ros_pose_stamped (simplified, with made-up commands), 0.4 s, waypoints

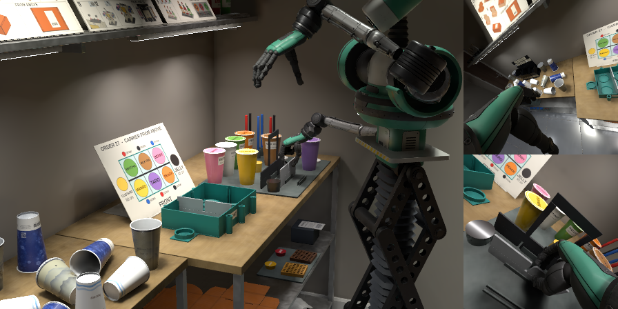R 168 -581 77, 8 -3 -100, 88 -47 8, 18, tips 15 29 124, 24 63 126, 6 62 126, -10 41 66, -22 39 60. L 412 179 530, 0 0 -100, -100 0 0, 96, tips 15 12 123, 21 -106 124, 4 -106 125, -13 -107 122, -28 -104 102. Base. Camera 799 1697 754, -16 -95 -26, -99 17 -1
right_pose: {position: {x: 0.1685, y: -0.5810, z: 0.0771}, orientation: {x: 0.857, y: 0.513, z: 0.025, w: 0.033}}
right_gripper: {position: 0.0183}
right_thumb: {thumb_x: 0.0153, thumb_y: 0.0294, thumb_z: 0.1243}
right_index: {index_x: 0.0239, index_y: 0.0633, index_z: 0.1255}
right_middle: {middle_x: 0.0059, middle_y: 0.0620, middle_z: 0.1257}
right_ring: {ring_x: -0.0103, ring_y: 0.0405, ring_z: 0.0661}
right_little: {little_x: -0.0216, little_y: 0.0392, little_z: 0.0595}
left_pose: {position: {x: 0.4120, y: 0.1787, z: 0.5296}, orientation: {x: 0.707, y: -0.707, z: 0.000, w: 0.000}}
left_gripper: {position: 0.0960}
left_thumb: {thumb_x: 0.0151, thumb_y: 0.0120, thumb_z: 0.1231}
left_index: {index_x: 0.0211, index_y: -0.1057, index_z: 0.1242}
left_middle: {middle_x: 0.0040, middle_y: -0.1062, middle_z: 0.1253}
left_ring: {ring_x: -0.0125, ring_y: -0.1069, ring_z: 0.1215}
left_little: {little_x: -0.0281, little_y: -0.1044, little_z: 0.1022}
base: {forward: 0.0000, left: 0.0000, turn_left: 0.000}

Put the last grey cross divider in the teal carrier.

right_pose: {position: {x: 0.1689, y: -0.5806, z: 0.0727}, orientation: {x: 0.856, y: 0.515, z: 0.022, w: 0.032}}
right_gripper: {position: 0.0029}
right_thumb: {thumb_x: 0.0153, thumb_y: 0.0359, thumb_z: 0.1243}
right_index: {index_x: 0.0239, index_y: 0.0538, index_z: 0.1256}
right_middle: {middle_x: 0.0059, middle_y: 0.0520, middle_z: 0.1258}
right_ring: {ring_x: -0.0104, ring_y: 0.0407, ring_z: 0.0652}
right_little: {little_x: -0.0210, little_y: 0.0391, little_z: 0.0595}
left_pose: {position: {x: 0.4128, y: 0.1785, z: 0.5300}, orientation: {x: 0.707, y: -0.707, z: 0.000, w: 0.000}}
base: {forward: -0.0002, left: 0.0002, turn_left: 0.001}
